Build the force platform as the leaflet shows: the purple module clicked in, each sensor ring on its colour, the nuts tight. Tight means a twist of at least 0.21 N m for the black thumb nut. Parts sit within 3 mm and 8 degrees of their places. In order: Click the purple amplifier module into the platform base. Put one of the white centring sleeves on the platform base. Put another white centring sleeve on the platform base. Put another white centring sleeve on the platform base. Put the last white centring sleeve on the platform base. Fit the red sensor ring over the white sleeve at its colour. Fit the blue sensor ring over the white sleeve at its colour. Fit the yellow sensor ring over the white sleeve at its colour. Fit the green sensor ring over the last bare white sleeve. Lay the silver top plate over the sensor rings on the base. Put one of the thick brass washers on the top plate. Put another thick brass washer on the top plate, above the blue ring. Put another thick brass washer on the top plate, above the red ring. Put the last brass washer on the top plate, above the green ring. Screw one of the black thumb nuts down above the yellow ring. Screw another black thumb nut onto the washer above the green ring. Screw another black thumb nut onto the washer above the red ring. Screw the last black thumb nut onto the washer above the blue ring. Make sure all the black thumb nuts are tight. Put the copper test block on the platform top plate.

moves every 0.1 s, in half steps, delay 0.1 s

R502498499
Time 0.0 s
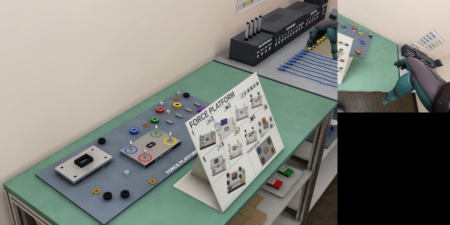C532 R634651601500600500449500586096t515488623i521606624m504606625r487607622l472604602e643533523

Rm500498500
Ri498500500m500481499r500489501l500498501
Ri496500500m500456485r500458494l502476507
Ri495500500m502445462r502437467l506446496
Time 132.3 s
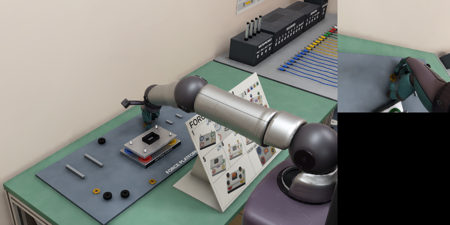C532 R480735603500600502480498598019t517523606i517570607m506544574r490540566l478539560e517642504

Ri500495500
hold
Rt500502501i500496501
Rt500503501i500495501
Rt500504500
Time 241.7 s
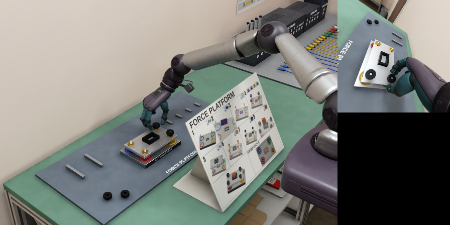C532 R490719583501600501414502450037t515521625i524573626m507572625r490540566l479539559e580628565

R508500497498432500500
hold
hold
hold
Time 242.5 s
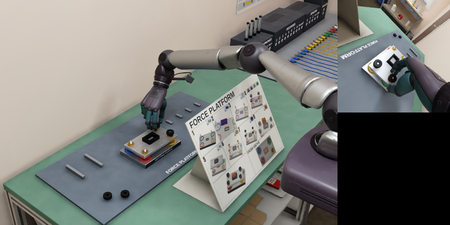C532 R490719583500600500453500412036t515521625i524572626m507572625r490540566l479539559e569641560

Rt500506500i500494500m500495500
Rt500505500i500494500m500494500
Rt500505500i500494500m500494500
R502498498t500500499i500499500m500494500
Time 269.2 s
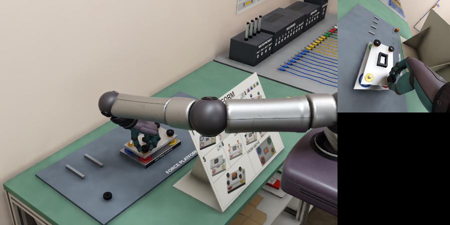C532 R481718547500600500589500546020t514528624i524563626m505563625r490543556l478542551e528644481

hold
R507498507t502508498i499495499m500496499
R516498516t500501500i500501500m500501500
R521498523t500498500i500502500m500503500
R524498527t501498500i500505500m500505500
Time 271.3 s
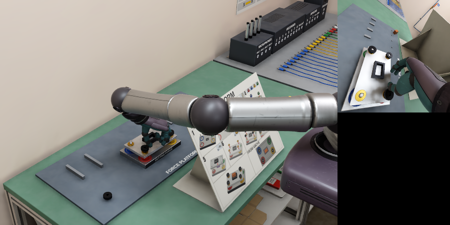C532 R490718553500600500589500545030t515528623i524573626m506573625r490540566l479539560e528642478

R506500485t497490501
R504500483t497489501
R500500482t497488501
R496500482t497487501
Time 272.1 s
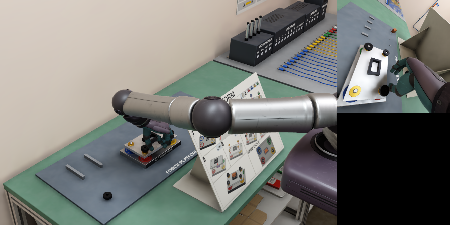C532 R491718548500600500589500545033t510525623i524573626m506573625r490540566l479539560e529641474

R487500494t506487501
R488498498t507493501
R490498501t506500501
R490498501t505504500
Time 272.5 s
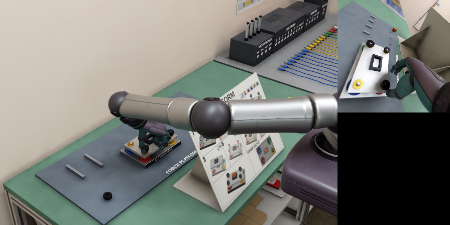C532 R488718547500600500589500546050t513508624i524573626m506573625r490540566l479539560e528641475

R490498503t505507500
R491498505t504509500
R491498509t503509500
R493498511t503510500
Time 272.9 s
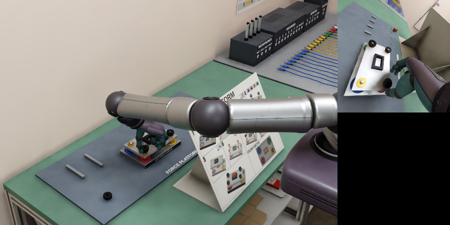C532 R486718547500600500589500546047t515511625i524573626m506573625r490540566l479539560e528642477

R496498515t503510499
R498498516t504511499
R500500518t504512499
R502498518t504513499
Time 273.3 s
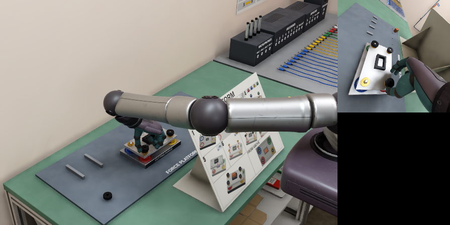C532 R485718548500600500589500546044t514514625i524573626m506573625r490540566l479539560e528643479

R507498519t504514499
R511498519t503515498
R514500516t501515498
R516500512t498514498
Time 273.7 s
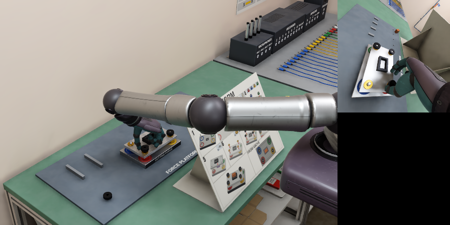C532 R484718550500600500589501546042t519516625i524573626m506573625r490540566l479539560e528643482

R516500510t495511498
R515498506t494506498
R515498504t493502499
R516498502t493499500e499504492
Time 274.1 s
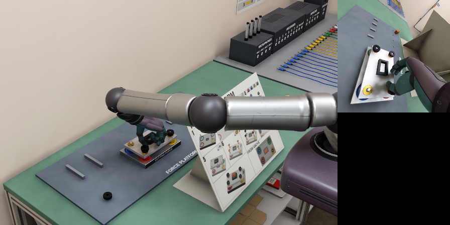C532 R486718553500600500589500545029t520529623i524573626m506573625r490540566l479539560e528643482

R516500500t494496501e500506488
R518500498t495494501
R518502496t495493501
R517502492t495492501
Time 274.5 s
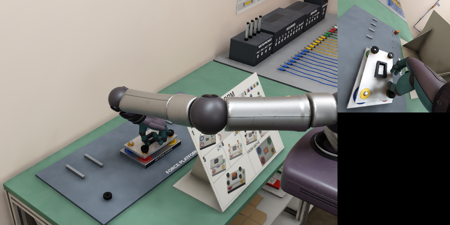C532 R488718554500600500589500545029t516528623i524573626m506573625r490540566l479539560e528643481

R515500490t495491501
R512500486t495491501
R510502484t495491500
R507502481t495490500
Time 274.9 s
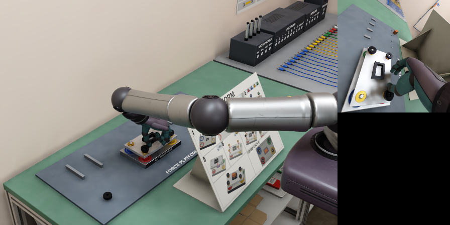C532 R490718553500600500589500545033t516525624i524573626m506573625r490540566l479539560e528642478

R503502481t495489500
R501502480t495488501
R497502480t495487501
R495502478t496486501
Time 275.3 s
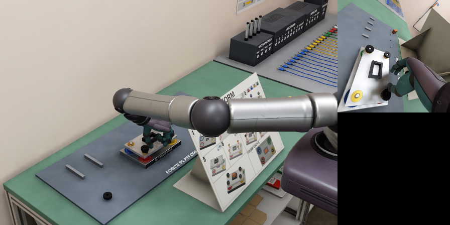C532 R492718551500600500589500545033t514525623i524573626m506573625r490540566l479539560e528642476

R491502481t497485501
R490502483t499484501
R488500486t502484502
R488500489t505487501
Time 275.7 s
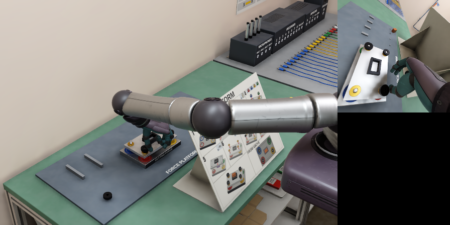C532 R491718548500600500589500546037t508521623i524573626m506573625r490540566l479539560e528641474

R489498491t508492501
R489498495t508498501
R490498499t507503501
R488500502t506506500
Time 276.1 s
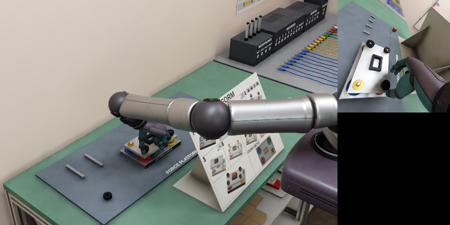C532 R488718547500600500589500546050t512508625i524573626m506573625r490540566l479539560e528642474

R488500504t505508500
R491500507t504509499
R493498509t504510499
R493498511t504510499
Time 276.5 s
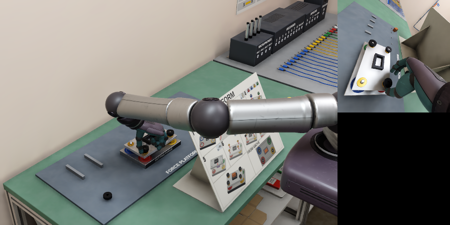C532 R486718547500600500589500546046t515512625i524573626m506573625r490540566l479539560e528643477

R496498513t504511499
Rt504512499
Rt504512499
Rt504513499
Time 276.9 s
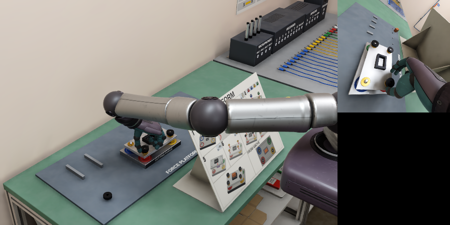C532 R485719548500600500589500546044t515514625i524573626m506573625r490540566l479539560e528643479

Rt504514499
Rt504515499
Rt504515498
Rt503516498
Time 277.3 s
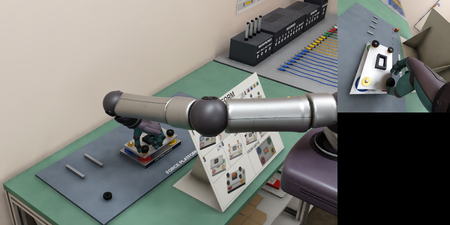C532 R484718548500600500589501546042t515516625i524573626m506573625r490540566l479539560e528643479

R508498511t503516497
R506498513t503517497
R506498517t503517497
R511496519t503518497
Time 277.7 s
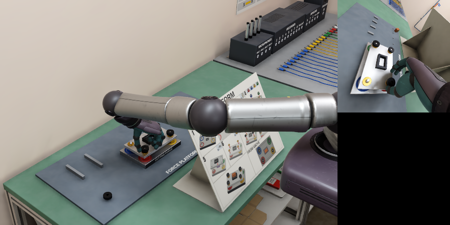C532 R484718548499600500589501546041t516517625i524573626m506573625r490540566l479539560e528643480

R513496518t501518497
R514498516
R514498514t496516497
R516498510t494510497
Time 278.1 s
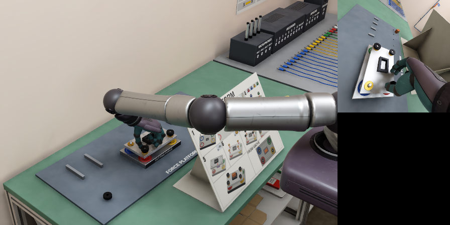C532 R484718551499600500589501546035t522522624i524573626m506573625r490540566l479539560e528643482

R513498506t494503499
R513498504t494497500
R515500504t495493501
R514500502t495491502
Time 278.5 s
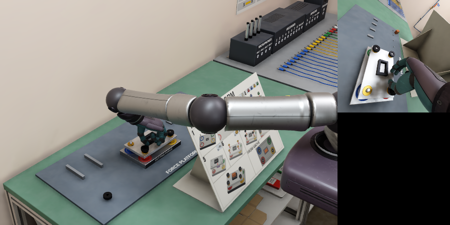C532 R486718553500600500589500545023t517535622i524573626m506573625r490540566l479539560e528643482

R516500500t496490502
R516500498t496489502
R515500494t495489501
R515500492t495489501
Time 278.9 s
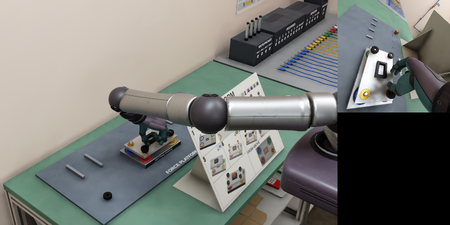C532 R488718554500600500589500545030t516528623i524573626m506573625r490540566l479539560e528642481

R515502490t494490501
R512502486t493490501
R510502484t492491500
R507502481t491491500
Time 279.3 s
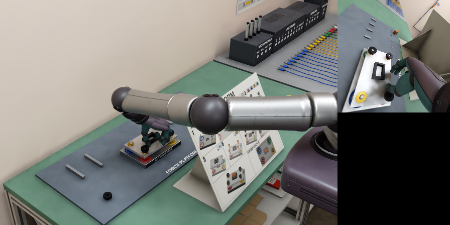C532 R490718553500600500589500545035t518522624i524573626m506573625r490540566l479539560e528641479

R505502479t491490500
R503502479t491489500
R499502480t493488500
R495502480t495487501
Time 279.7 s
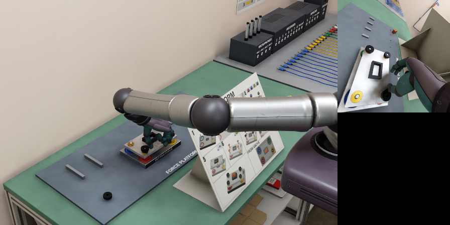C532 R492718551500600500589500545034t513524624i524573626m506573625r490540566l479539560e528641476

R494500483t499487501
R492500485t502487501e499512494
R492500489t505490501e500508498
R493500491t507493501e500512498
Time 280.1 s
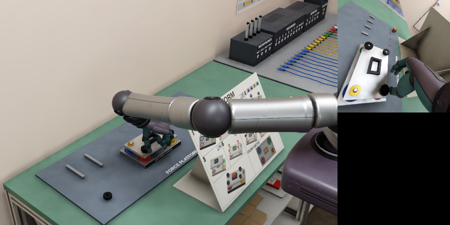C532 R491718548500600500589500546040t507518624i524573626m506573625r490540566l479539560e529641474

R491498493t508497501e502506500
R489496493t508499500e499504506
R489498495t508502500
R490498497t508503500
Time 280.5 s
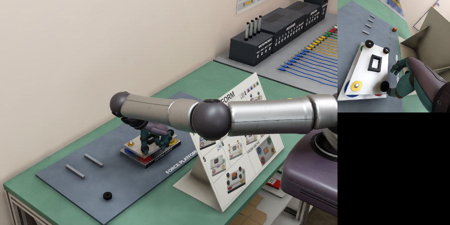C532 R489718547500600500589500546045t510513625i524573626m506573625r490540566l479539560e529642474

R490498499t508504500
R490498501t508504500
R491498505t508504500
R493496507t508505500
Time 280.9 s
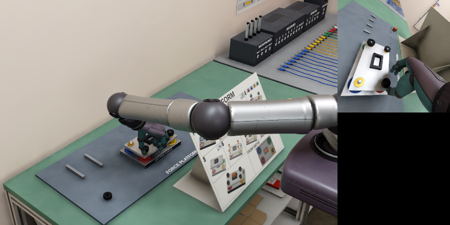C532 R487719546500600500589500546042t513515624i524573626m506573625r490540566l479539560e528642475

R495496509t508506500
R495496509
R495498511t507507500
R498498512t507508500
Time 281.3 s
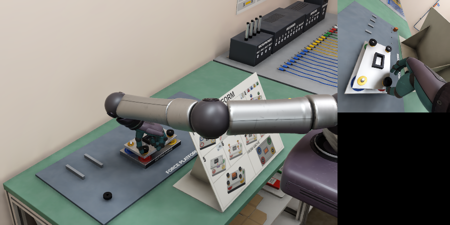C532 R486719546500600499589500546042t515515625i524573626m506573625r490540566l479539560e528643477

R498498514t506509499
R500498514t505510499
R502498514t504511499
R502498514
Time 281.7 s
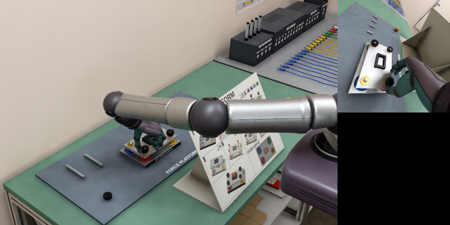C532 R484718547500600499589501546042t518516625i524573626m506573625r490540566l479539560e528643479

R504498514t502512498
R506498515t501512498
R506498515t499512498
R508498515t498512498
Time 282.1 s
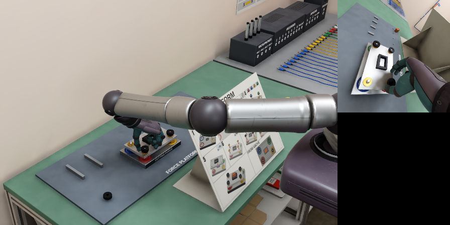C532 R484718549500600500589501546040t519517625i524573626m506573625r490540566l479539560e528644481

R510498513t497512498
R510498513t496512498
R512498511
R506498513t495512498
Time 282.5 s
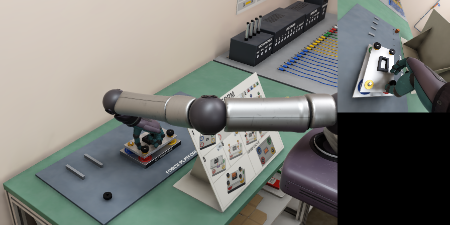C532 R484719550500600500589501546039t520519625i524573626m506573625r490540566l479539560e528644482

R496498517t494511498
R488498502t493509498
R488498471t494505499
R491498453500480500500t496501499
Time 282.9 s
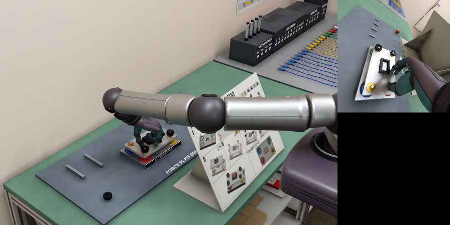C532 R483718553500600500589500545030t516527623i524573626m506573625r490540566l479539560e528645485

R496498456500442500500t495497500e510484398
R500498470500406500500t491495500e518476368
R506496487500384500500t490496500e526468365
R506496499502376500500t496496500e532452382
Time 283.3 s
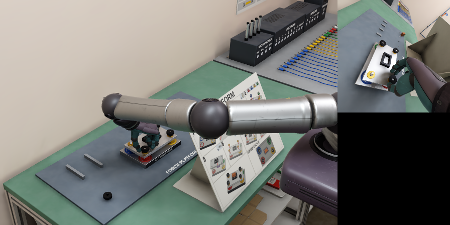C532 R481719547500600499576501564032t514526623i524573626m506573625r490540566l479539560e529642473

R504496501502372500500t502496501
R504496501504370499500t505497501
R506496499504370501500
R506496499504392501500
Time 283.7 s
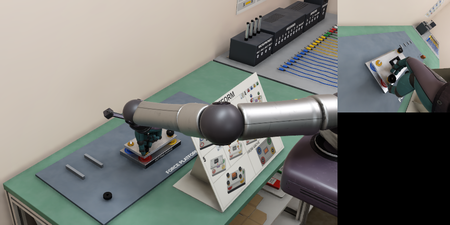C532 R481719547500600498528502596036t511522624i524573626m506573625r490540566l479539560e533633458

R506496499504430501500
hold
hold
hold
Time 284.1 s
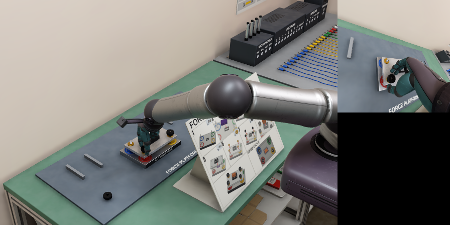C532 R482718547500600500473500596037t515521624i524573626m506573625r490540566l479539560e536618461

R502498500500498500500
hold
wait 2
Rt500505500i500493499m500495500
hold
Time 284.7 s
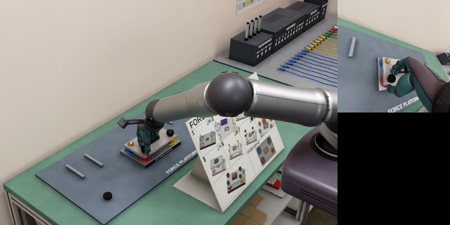C532 R482719547500600500471500596037t515521624i524573626m506573625r490540566l479539560e536617461

Ri500494500m500495500
Rt500504500i500496500m500495500
Ri500496500m500495500
Rt500504500i500499500m500495500
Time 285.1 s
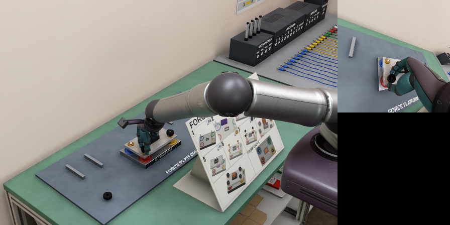C532 R482718547500600500471500596025t515526624i524566626m506567625r490540566l479539560e536617461

Rt500501500i499499500m500499500
R504498499t501506499i499496499m500498499r500500499l500500499
Rt501511497i499493498m500495497r500500497l501500497
Rt501510497i499494498
Rt501510497i499493498m500494498r500500497l501501497
Rm500495499r500500497l501500497
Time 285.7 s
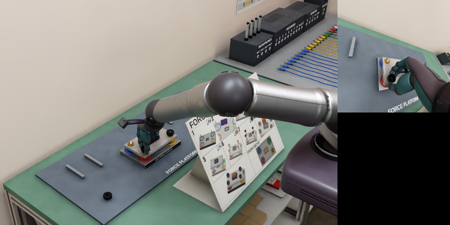C532 R482718547500600500471500596022t515528624i524565626m506564625r490540564l479539558e536617461

R502498500500524500500l500500498
R502498500500566500500r500500497l500500498
R502498500500604500500
R502498498500628500500t501510498r500501497l500501498
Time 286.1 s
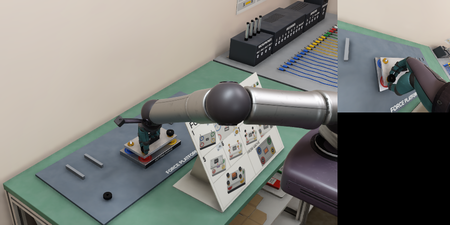C532 R482719547500600499489501599021t515528624i524564625m507563625r490540560l479539554e535622459

R502498498500638500500t501512498m499495498l500501498
R502498498502644500500t502513497i499493498m499494497e463588600
R502498500502644498500t503514496i499492498m500493497r499501498l500501499
R504498499500644498500t504514496m500492497l500501499
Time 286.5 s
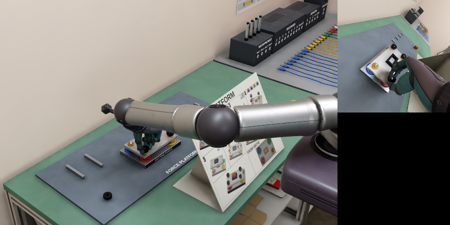C532 R481718546499600499551501586021t513528624i524564625m506564625r490541558l479540552e531639463

R504496499500620498500
R506496499498578498500t504513497r500502499l500501499
hold
hold
